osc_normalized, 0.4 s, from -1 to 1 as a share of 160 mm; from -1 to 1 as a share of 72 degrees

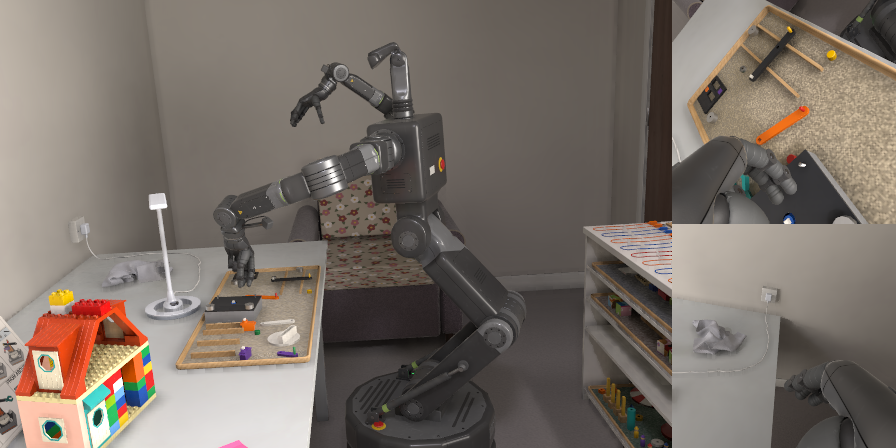R 461 -225 478, -5 41 -91, 99 12 0, 96, tips 15 -12 123, 21 106 124, 4 106 125, -13 107 122, -28 104 102. L 336 507 105, 0 29 -96, -25 93 28, 32, tips 15 -23 124, 24 -71 126, 6 -70 125, -10 -40 66, -21 -39 59. Base. Camera -648 1992 696, 41 -88 -24, -91 -40 -7

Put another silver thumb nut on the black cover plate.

[0.000, 0.000, 0.000, 0.000, 0.000, 0.000, -1.00, 0.000, 0.000, 0.000, 0.000, 0.000, 0.000, 0.000, 0.000, 0.000, 0.000, 0.000, 0.000, 0.000, 0.000, 0.000, 0.111, -0.114, -0.014, 0.054, -0.057, 0.211, 0.33, 0.000, 0.000, 0.000, 0.000, 0.000, 0.000, 0.000, 0.000, 0.000, 0.000, 0.000, 0.000, 0.000, 0.000, 0.000, 0.000, 0.000, 0.000]
